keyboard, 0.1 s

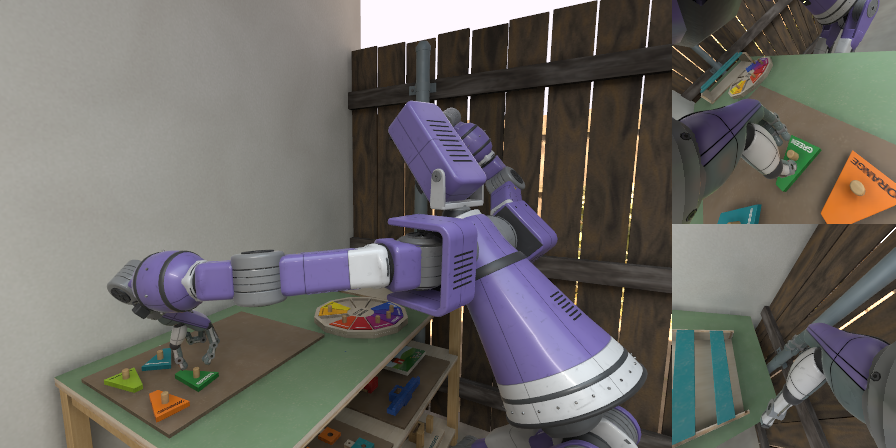R 350 33 1416, 0 100 0, -21 0 98, 96, tips 15 -12 123, 21 106 124, 4 106 125, -13 107 122. L -317 410 773, 0 100 0, -83 0 -56, 32, tips 15 -23 124, 23 -70 125, 6 -70 125, -10 -40 66. Base. Camera 469, 0 14 99, 100 2 0

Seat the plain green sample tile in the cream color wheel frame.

L> f6 x7 thumb 0 -2 0 index 0 2 0 middle 0 2 0
